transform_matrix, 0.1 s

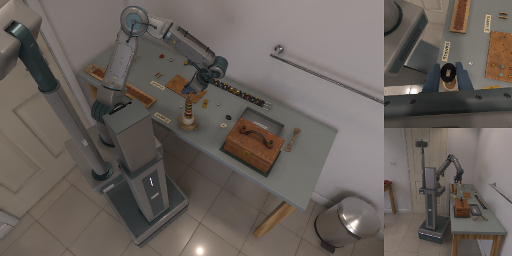R -30 -344 263, 52 31 -79, 50 -87 -1, 27. Base. Camera -650 170 1118, 42 -38 -82, -64 -77 3
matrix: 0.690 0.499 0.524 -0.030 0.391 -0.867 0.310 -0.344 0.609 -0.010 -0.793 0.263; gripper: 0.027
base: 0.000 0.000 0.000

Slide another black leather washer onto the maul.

matrix: 0.691 0.498 0.524 -0.041 0.390 -0.867 0.310 -0.350 0.609 -0.010 -0.793 0.260; gripper: 0.017
